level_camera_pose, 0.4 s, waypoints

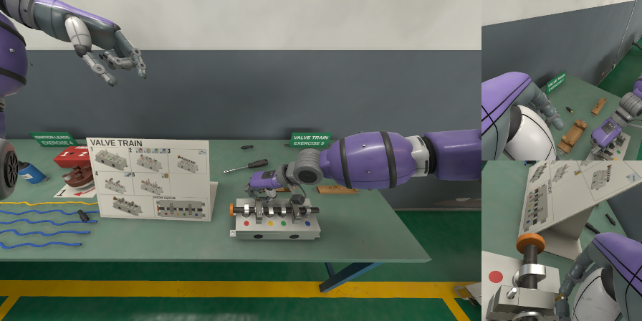R 59 467 316, -5 100 1, -91 -5 42, 0, tips 17 36 106, 18 56 109, 7 44 63, -10 42 56. L -224 87 345, 49 77 -40, -64 0 -77, 25, tips 15 -19 125, 15 -75 125, 6 -43 74, -10 -40 66. Base. Head 0 42. Camera 575, 0 67 74, 100 0 0
R515617329495600501409495542000t500500500i500500500m500500500r500500500 L444522336549577460436500423025t500500500i500500500m500500500r500500500 B500500500 E500500

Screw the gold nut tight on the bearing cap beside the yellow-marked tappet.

R515617329496600502409496542002t500498500i500501500r500499500
